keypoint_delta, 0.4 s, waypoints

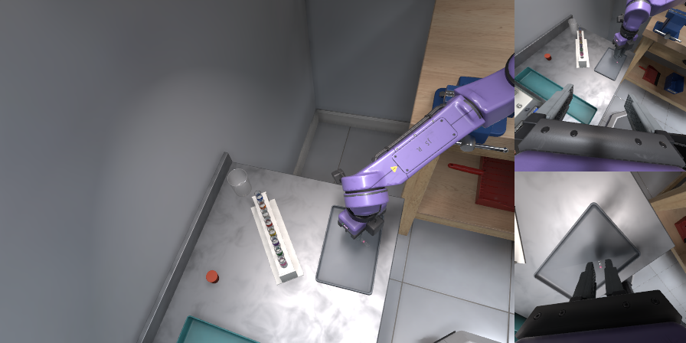R 75 835 319, 0 100 0, 79 0 61, 20. L 3 623 -4, -5 67 74, 100 2 4, 94. Camera 884, -17 84 51, 98 20 0

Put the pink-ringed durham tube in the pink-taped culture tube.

R501510500502499501502499501 L500500500
